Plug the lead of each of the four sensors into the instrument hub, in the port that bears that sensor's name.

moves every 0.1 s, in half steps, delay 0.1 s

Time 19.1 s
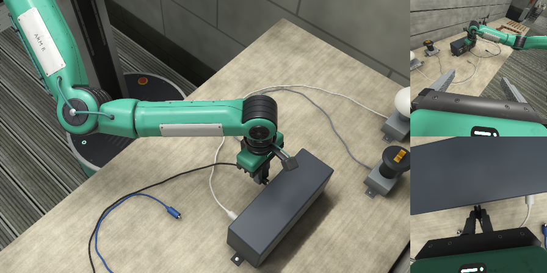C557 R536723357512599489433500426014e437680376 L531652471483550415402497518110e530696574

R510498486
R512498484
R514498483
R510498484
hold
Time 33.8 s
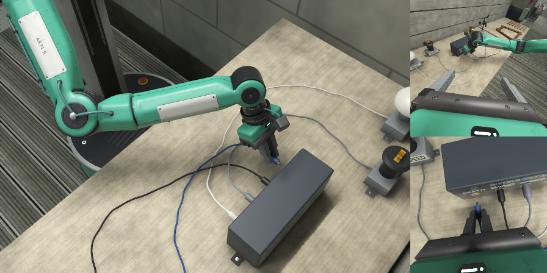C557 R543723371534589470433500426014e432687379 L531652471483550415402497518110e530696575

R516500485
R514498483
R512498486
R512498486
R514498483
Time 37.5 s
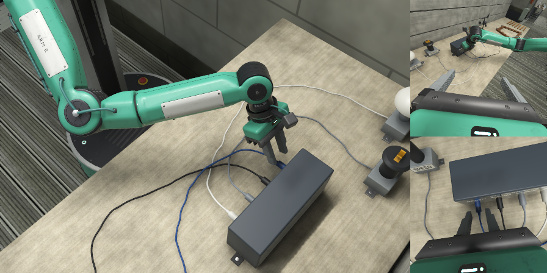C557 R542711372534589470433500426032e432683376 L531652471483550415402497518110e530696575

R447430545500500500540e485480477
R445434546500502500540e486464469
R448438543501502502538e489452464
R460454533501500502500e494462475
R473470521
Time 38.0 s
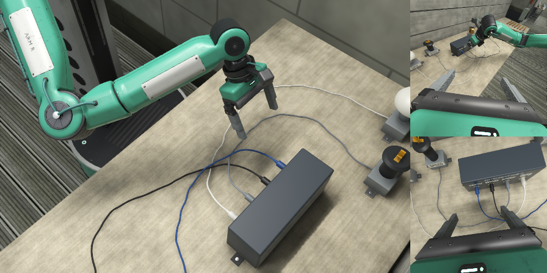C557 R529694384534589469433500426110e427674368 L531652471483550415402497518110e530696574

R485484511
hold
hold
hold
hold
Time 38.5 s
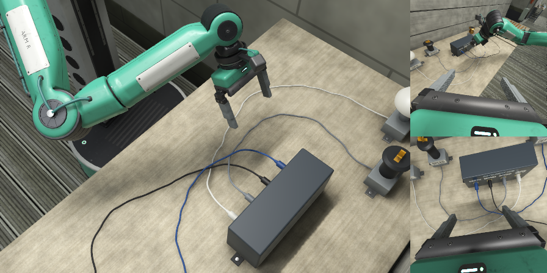C557 R528692385534589469433500426110e427674367 L532652471483550415402497518110e530696574

hold
hold
hold
hold
hold
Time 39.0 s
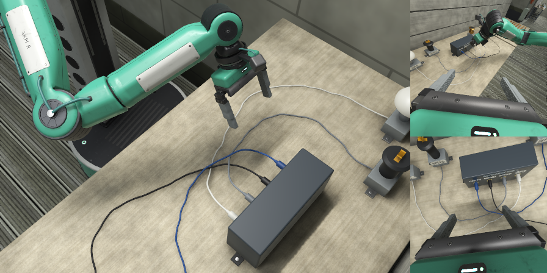C557 R528692385533589469433500426110e427674367 L531652471483550415402497518110e530696575

done
